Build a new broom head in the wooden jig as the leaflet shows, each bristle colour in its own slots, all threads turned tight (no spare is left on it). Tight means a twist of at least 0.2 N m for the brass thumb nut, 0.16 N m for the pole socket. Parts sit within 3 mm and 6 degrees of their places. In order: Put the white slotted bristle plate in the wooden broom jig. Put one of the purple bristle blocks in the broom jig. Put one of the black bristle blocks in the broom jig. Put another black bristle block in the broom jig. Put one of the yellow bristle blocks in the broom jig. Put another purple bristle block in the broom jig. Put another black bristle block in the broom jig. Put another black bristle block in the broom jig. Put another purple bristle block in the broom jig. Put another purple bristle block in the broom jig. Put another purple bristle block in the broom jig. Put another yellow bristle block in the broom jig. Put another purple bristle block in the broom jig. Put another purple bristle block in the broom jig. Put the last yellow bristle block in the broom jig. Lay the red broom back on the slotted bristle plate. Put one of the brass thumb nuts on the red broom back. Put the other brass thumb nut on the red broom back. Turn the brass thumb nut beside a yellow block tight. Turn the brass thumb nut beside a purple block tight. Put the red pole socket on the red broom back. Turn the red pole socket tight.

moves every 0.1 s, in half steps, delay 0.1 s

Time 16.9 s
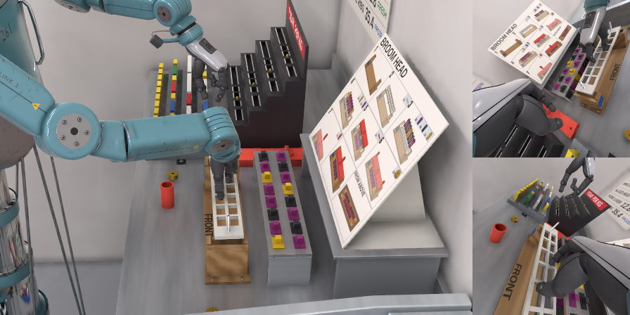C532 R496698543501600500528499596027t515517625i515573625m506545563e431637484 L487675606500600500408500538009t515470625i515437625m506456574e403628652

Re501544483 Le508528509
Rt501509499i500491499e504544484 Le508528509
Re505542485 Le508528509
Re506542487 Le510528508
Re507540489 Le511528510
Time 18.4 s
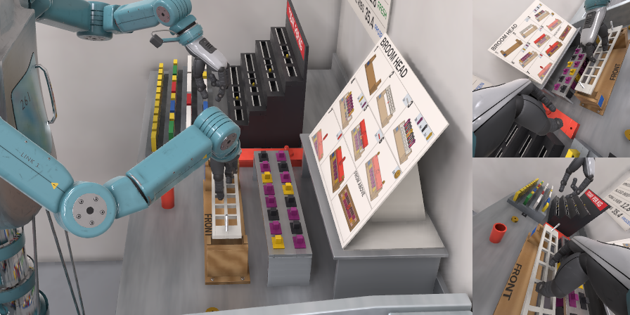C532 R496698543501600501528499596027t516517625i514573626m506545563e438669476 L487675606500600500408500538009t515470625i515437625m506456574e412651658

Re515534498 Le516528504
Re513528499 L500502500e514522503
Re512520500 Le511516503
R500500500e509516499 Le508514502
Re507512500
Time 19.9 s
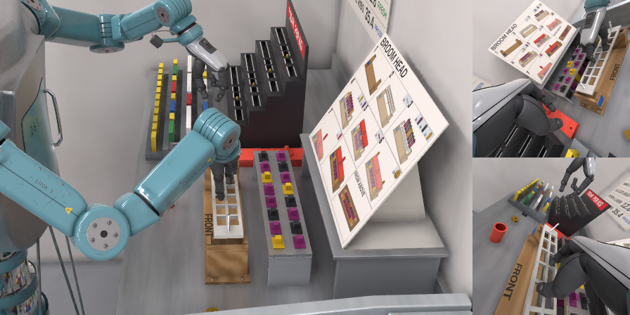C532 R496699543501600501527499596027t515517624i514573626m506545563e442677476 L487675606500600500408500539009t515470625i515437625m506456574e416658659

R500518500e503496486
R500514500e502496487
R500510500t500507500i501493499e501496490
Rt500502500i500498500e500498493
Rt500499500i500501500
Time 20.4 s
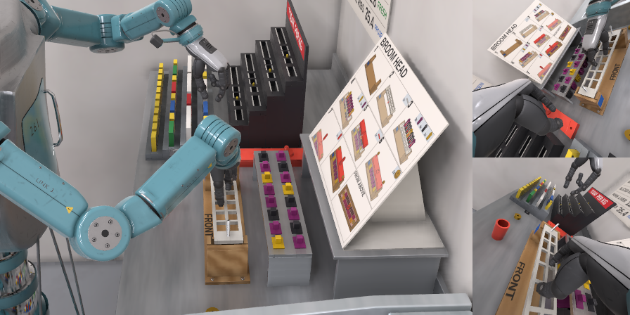C532 R495703543500600500526500596027t515517624i514573626m506545563e443676473 L487675606500600500408500539009t515470625i515437625m506456574e417658659

Ri500502500
Rt499498500i500502500
Rt499498500i500503500
Rt499494500i500507500m500500502
Rt500494500i501506500m500499506
hold
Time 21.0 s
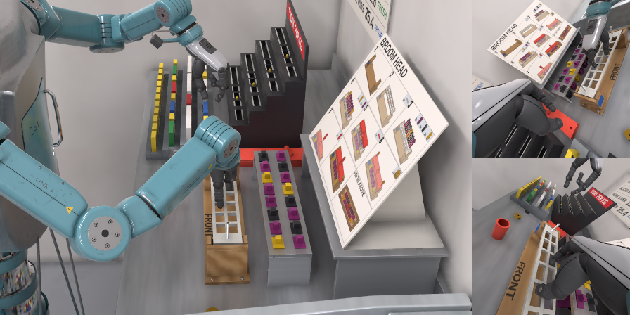C532 R495703543500600500526500596036t515511624i514580626m506544565e443676472 L487675606500600500408500538009t515470625i515437625m506456574e417658659

Rt500499500m500500506
Rt500502500m500500506
Rt500503500i500499500m500500505
Rt500503500
hold
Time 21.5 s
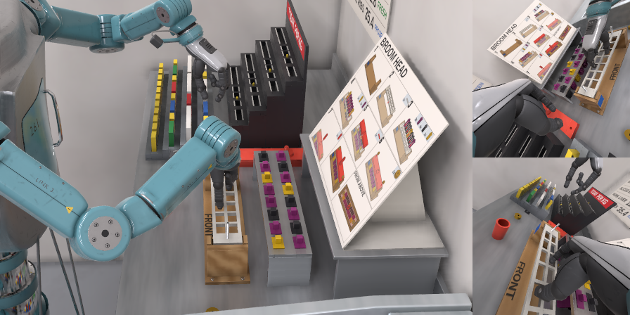C532 R495703543500600500526500596035t515512624i515581626m506544573e443676472 L487675606500600500408500538009t515470625i515437625m506456574e417658659

Rm500500501
R500498500
R500486500
R502472499500502500500t500502500i500497499
R502468496500510500500t500508500i500492499
R507472491500520500500t500512500i500488500
R514476485500528500500t500511500i500488500
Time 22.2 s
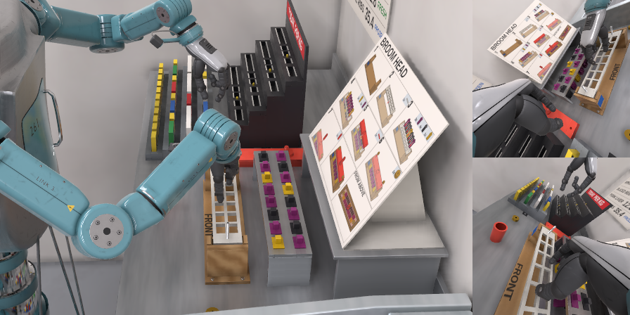C532 R496698543500600500531500595028t515517624i515576625m506544574e444674472 L487675606500600500408500539009t515470625i515437625m506456574e417658659

R523480477500534500500t500510500i500490500
R526484470500536500500t500503500
R530490468500536500500t500503500
R532494467500536500500t500500499i500499500
R530496468500536500500t500505499i500495499m500500499
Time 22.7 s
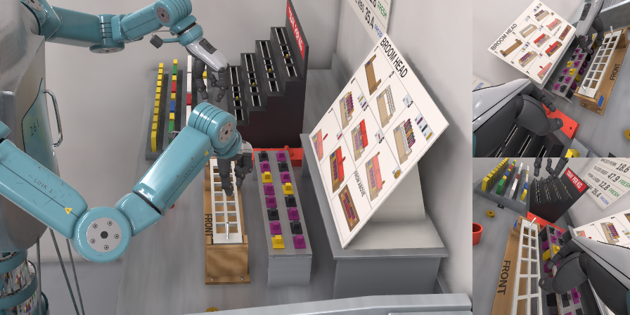C532 R501693537500600500556500583012t515526624i515564625m506544574e443674470 L487675606500600500408500539009t515470625i515437625m506456574e417658659

R530496468500538500500t500502500i500499500m500500501
R532496467500538500500t500501500i500498500m500500499
R532496467500536500500t501505499i501495499m500500498
R530496468500536500500t500500501i500501500m500501500
R529496466500538500500m500500501
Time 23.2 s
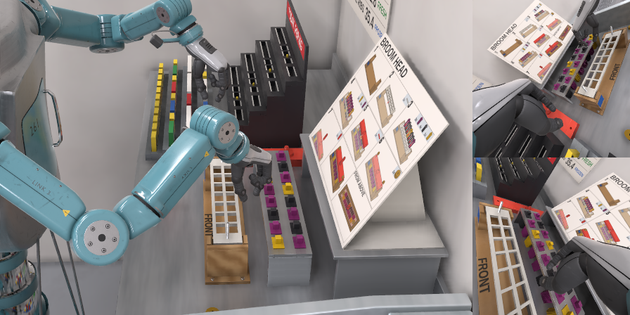C532 R511692527500600500583500556006t516531624i516560625m506544573e443674468 L487675606500600500408500538009t515470625i515437625m506456574e417658659

R529498466499538498500i499504501
R532500467499536498500
R531502470500536500500
R527510472500536500500t500501499
R522520475500534500500
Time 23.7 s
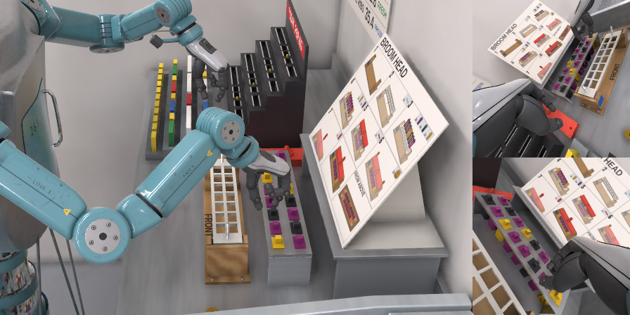C532 R519692518500600500597500525009t515529625i515563626m506544574e444673470 L487675606500600500408500538009t515470625i515437625m506456574e417658659

R515526482500530500500
R508524490500524500500
R503524498
R500524500499504498500t500502500i501497500
R500518500t500504500i501495500
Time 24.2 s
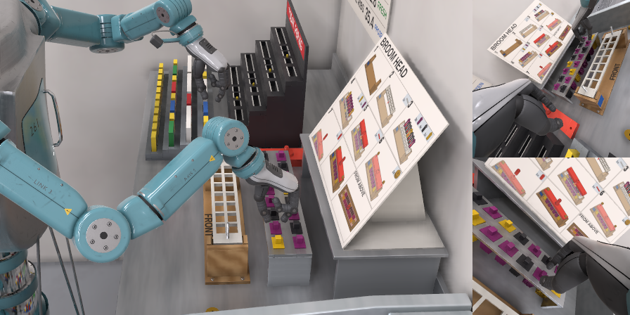C532 R521698515500600501600500505008t515530624i515563626m506544574e443676472 L487675606500600500408500538009t515470625i515437625m506456574e417658659

R500508500i501495500
R500502500t500503500i500495500
Rt500503500i500495500
Rt499500500i500498499
Rt500504499i501495498m500500499
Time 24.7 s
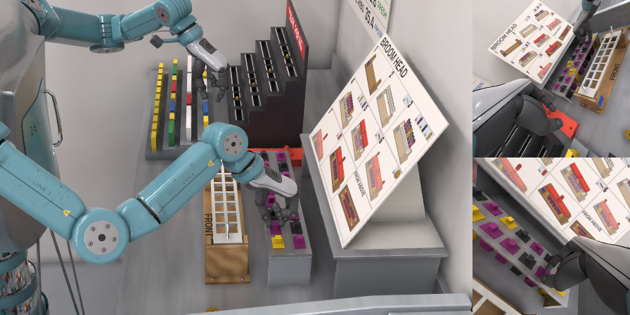C532 R521700515500600500600500505002t515534624i516558626m506544574e442676472 L487675606500600500408500538009t515470625i515437625m506456574e417658659

R500496500t500507498i501493497m500500497
R500474500
R500444500t501508498i501493498m500500497
R500414500m500500497e532458495
R496398500m500500497e538444486
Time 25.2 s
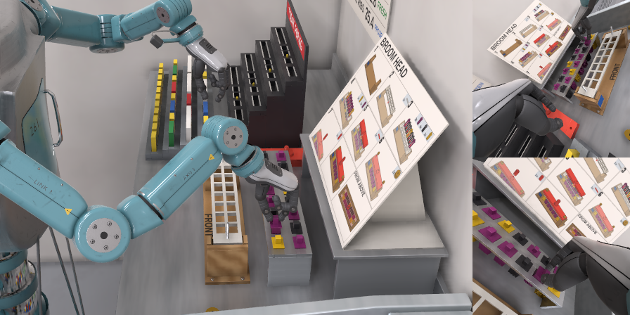C532 R521695515500600500600500505001t515534624i516557625m506544571e444674472 L487675606500600500408500539009t515470625i515437625m506456574e417658659

R471410501m500500497e525462487
R438434505501502502500e505492490
R412466504501504502500m500500497
R400492504500504500500
R422524502
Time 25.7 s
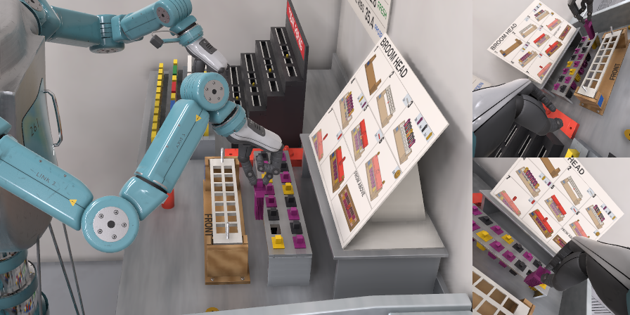C532 R510675516500600501600500503001t515534624i516557625m506544568e448669468 L487675606500600500408500539009t515470625i515437625m506456574e417658659

R454542502499502503500m500500497
R480534502499502503500
hold
R498502501m500501498
hold
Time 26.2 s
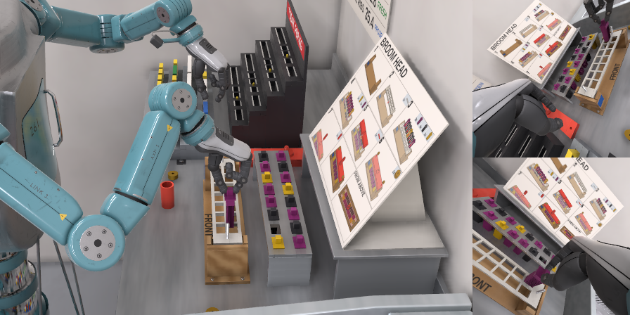C532 R498681516500600500600500502001t515534624i516557625m507544563e442675466 L487675606500600500408500538009t515470625i515437625m506456574e417658659

hold
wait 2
R509502495501500502500
R514506492502500503500
R512506493
R503506498
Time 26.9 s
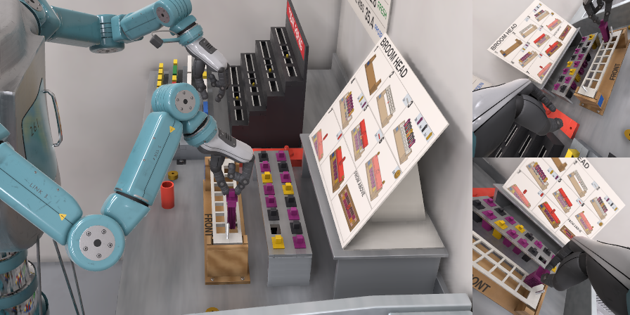C532 R500682515499600501600501502001t515534624i516557625m507545562e442675466 L487675606500600500408500538009t515470625i515437625m506456574e417658659

R500510500
R500514500
R500510500
hold
hold
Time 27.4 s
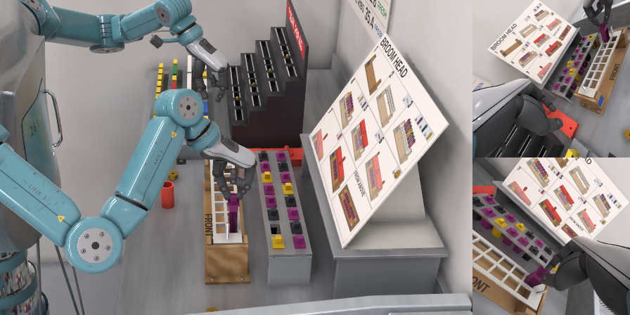C532 R500684515499600501600501502001t515534624i516557625m507545562e441676466 L487675606500600500408500538009t515470625i515437625m506456574e417658659

R500530500
R500558500
R499566498
R499554498
R500532500
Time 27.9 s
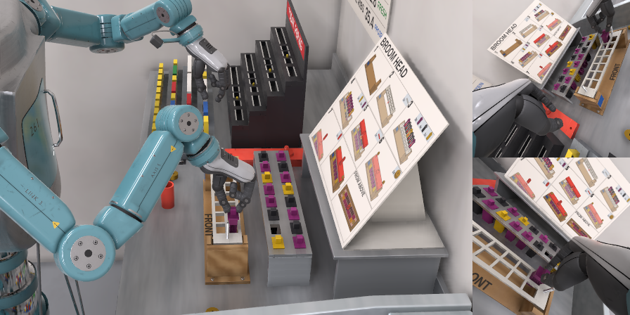C532 R500695515498600501600502502001t515534624i516557625m507545562e435681464 L487675606500600500408500539009t515470625i515437625m506456574e417658659

R500512500
hold
hold
hold
hold
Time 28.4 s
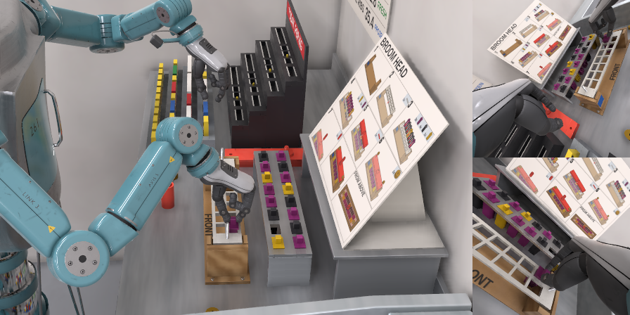C532 R500698515499600501600501502001t515535624i516557625m507545562e435681464 L487675606500600500408500539009t515470625i515437625m506456574e417658659

R501508502
R501514502t501505498i501495498
R500514500t500502499i500498499
Rt500499500i500501500
Rt500499500i500501500
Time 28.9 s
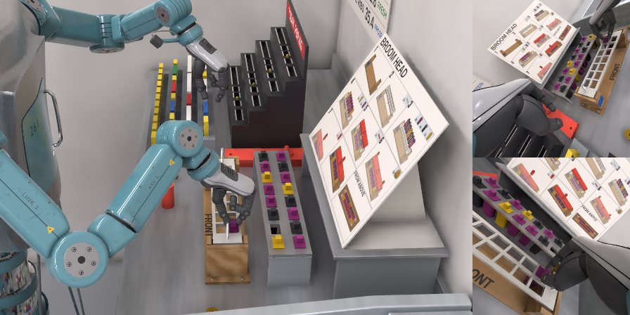C532 R500700515499600501600501502002t515534624i516557625m507545562e434682464 L487675606500600500408500538009t515470625i515437625m506456574e417658659

R500496500t500498500i500502500
R500486500t500498500i499502500
R501474502t500496500i499504500
R511464507t500498500i499504500m500499503
R525460515m500499504
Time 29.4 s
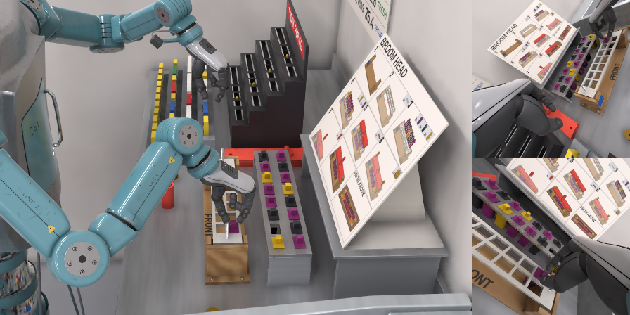C532 R501696515499600501600501502007t515530624i515561625m507545562e436680465 L487675606500600500408500539009t515470625i515437625m506456574e417658659

R546472526500498500500i500502500m500499508
R566488535499496498500m500500505
R573502540m500500504e540460536
R570510539499498498500m500500502e540454527
R550526526499498498500m500500502e524472516
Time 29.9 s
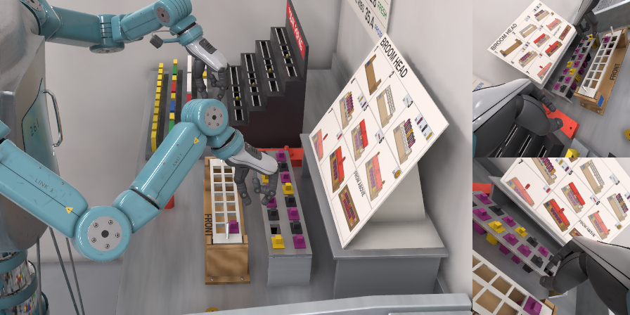C532 R513692523499600501600501503009t515530624i515564625m507544570e444673472 L487675606500600500408500538009t515470625i515437625m506456574e417658659

R527540514m500500502
R510538505501498497500m500500502
R503528501t500502500i500497500m499500503
R501518497t500504500i500495500 L500500500
R500510500i500495500
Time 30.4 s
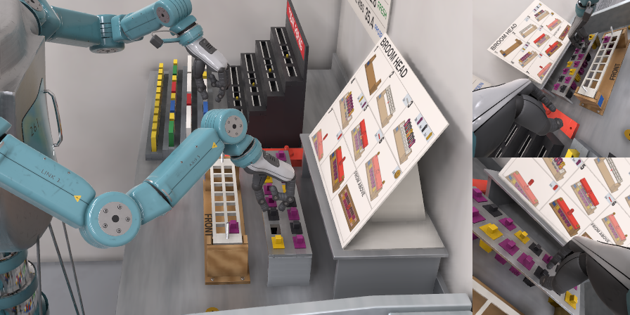C532 R521699527500600500600500505008t515530624i515564626m507544573e447671475 L487675606500600500408500539009t515470625i515437625m506456574e417658659

Rt500504500i501494500
Rt500503500i501494500
Rt500499500i500497500
Rt500503499i500496498m500500499
R500496500t501507498i501492497m501500497
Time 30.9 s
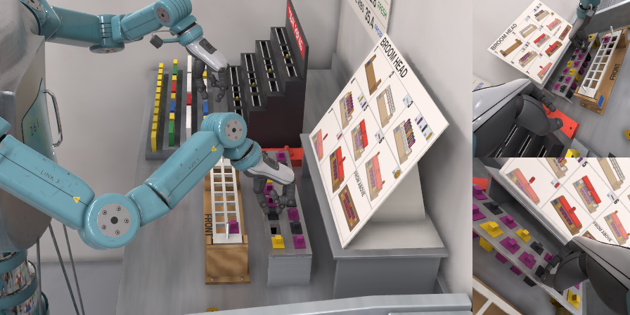C532 R521700527500600500600500505002t515534624i516558626m506544574e446672475 L487675606500600500408500538009t515470625i515437625m506456574e417658659

R500474500i501493497
R500444500t501509498i501493498m500500497
R500414500m500500497
R496400500m500500497e532450495
R468410498500502500500t500507498m500500497e525456480
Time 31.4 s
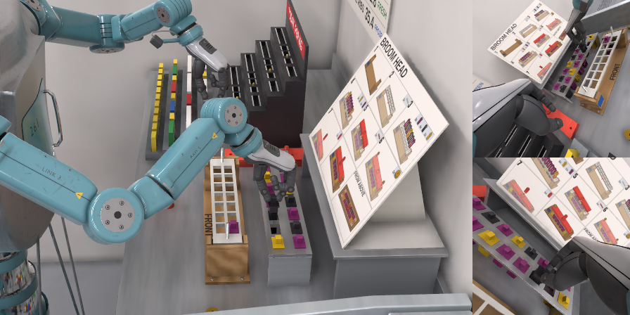C532 R521690526500600500600500505001t515535624i516557626m506544571e449668476 L487675606500600500408500539009t515470625i515437625m506456574e417658659

R439434495e507480477
R412466497501502502500i501492497m500500497e489510478
R401492499499504503500
R424524497
R454542497t501507498m500500497
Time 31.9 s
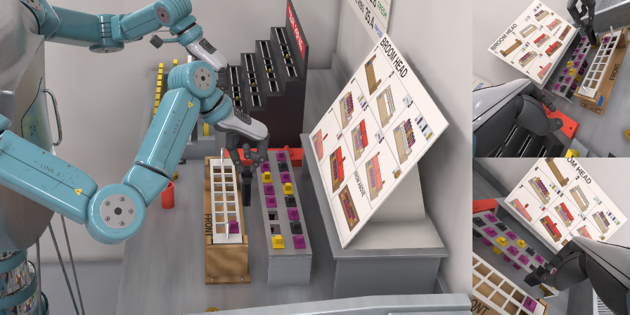C532 R504675526500600500600500503001t515535624i516557625m506544566e450665470 L487675606500600500408500539009t515470625i515437625m506456574e416658659

R478536499
hold
hold
hold
hold
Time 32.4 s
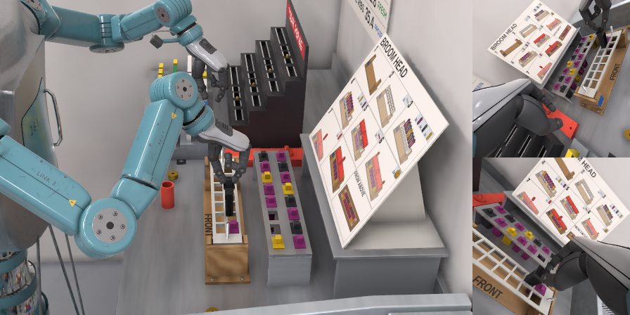C532 R498681526499600500600501502001t515534624i516557625m507544564e446670468 L487675606500600500408500539009t515470625i515437625m506456574e416658659

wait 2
R509504495502502503500
R514506489503502505500
R511506491
R505506497
R500510500
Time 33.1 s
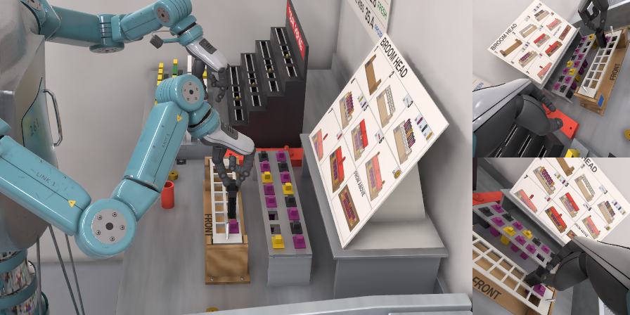C532 R500682524497600501600503502001t515534624i516557625m507544564e446670468 L487675606500600500408500539009t515470625i515437625m506456574e416658659

R500514500
R500512500
hold
hold
hold
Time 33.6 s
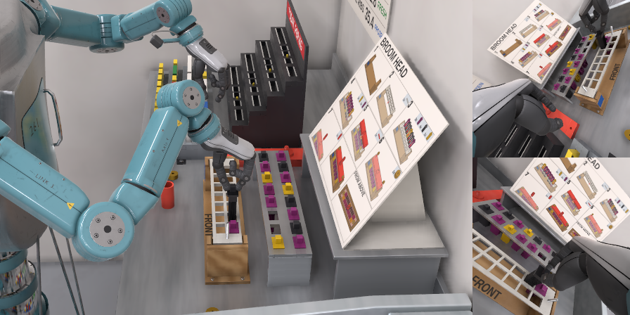C532 R500685524497600501600503502001t515534624i516557625m507544564e445671467 L487675606500600500408500539009t515470625i515437625m506456574e416658659

R500528500
R500556500
R499566498
R499554498
R500532500
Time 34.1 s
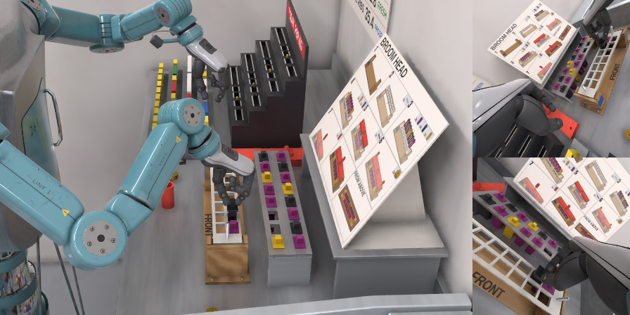C532 R500696524497600501600503502001t515534624i516557625m507544564e441676466 L487675606500600500408500539009t515470625i515437625m506456574e416658659

R500512500
hold
Rt502508498i501493498m500501499
R500500500
R500508500
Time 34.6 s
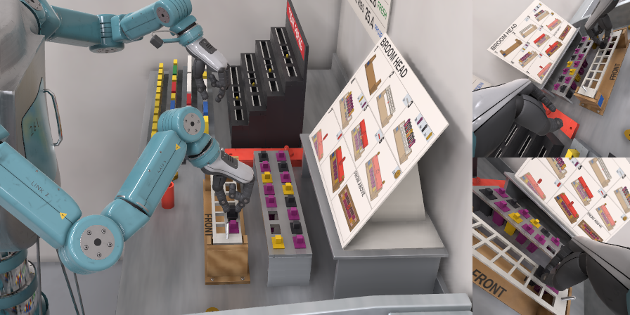C532 R500698524497600501600503502001t516535624i516557626m507545563e440676465 L487675606500600500408500539009t515470625i515437625m506456574e416658659

R500514500t501506498i501495498
R500512500t500502499i500498499
R500506500t500499500i500501500
Rt500498500i500501500
R500496500t500498500i500502500
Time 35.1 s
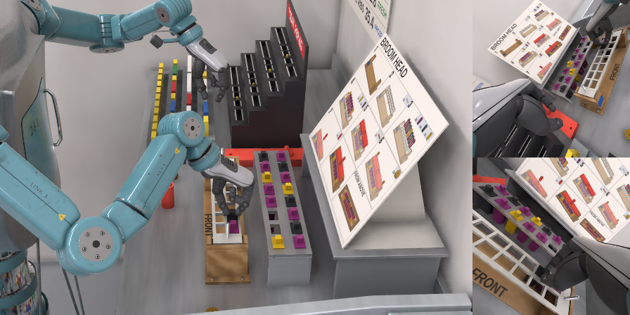C532 R500700524497600501600503502003t515533624i516559626m507545563e439677465 L487675606500600500408500539009t515470625i515437625m506456574e416658659

R500486500t500497500i500502500
R502474503t500496500i499504500
R514464508t500498500i499504500m500500502
R529462513m500497505
R551472523499498498500m500497506e535466528
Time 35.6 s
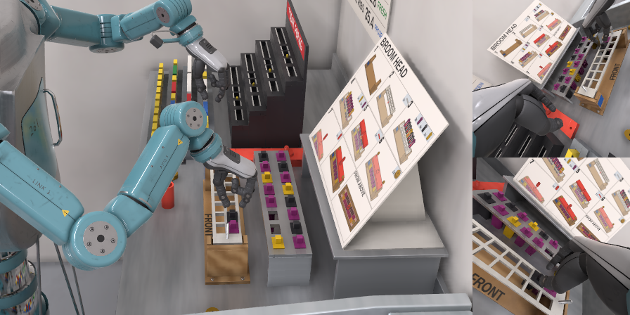C532 R502694525497600501600503502009t515530624i515563626m507545564e442675467 L487675606500600500408500538009t515470625i515437625m506456574e416658659

R568486532m500500505
R580494536499498498500m500500504
R581498538m500500504
R580504536500498496500
R574512535
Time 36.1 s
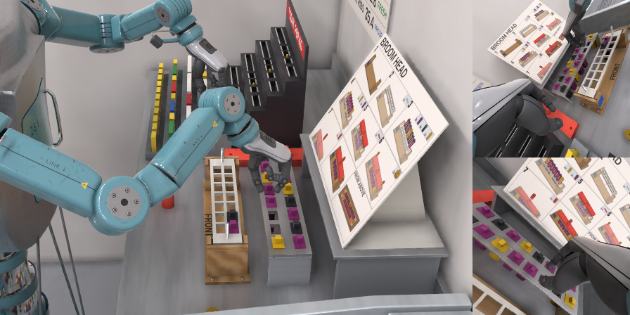C532 R523692535498600500600502503008t515530624i515564626m507542572e452663481 L487675606500600500408500538009t515470625i515437625m506456574e417658659

R555526525500498496500m500501502
R532538514
R515538505501498497500
R504528502t500502500i501497500m499500501
R500516500t500504500i501494500
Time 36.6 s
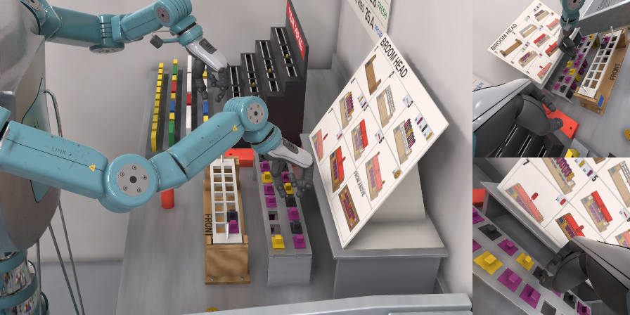C532 R531699538500600500600500505008t515530624i515563626m507543574e453661488 L487675606500600500408500539009t515470625i515437625m506456574e417658659

R499510498t500504500
Rt500504500i500494500
Rt500504500i501494500
Rt500501500i500497499
Rt500505498i501494497m500500499
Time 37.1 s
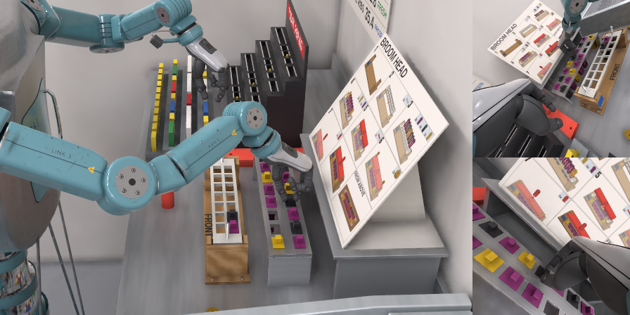C532 R531700538500600500600500505001t515534625i516557626m506543574e452662488 L487675606500600500408500538009t515470625i515437625m506456574e417658659

R500496500t501507497i501493496m501500497
R500474500i501493497
R501444502t500509498i501493498m500500497
R501414502t500508498m500500497
R496398500m500500497
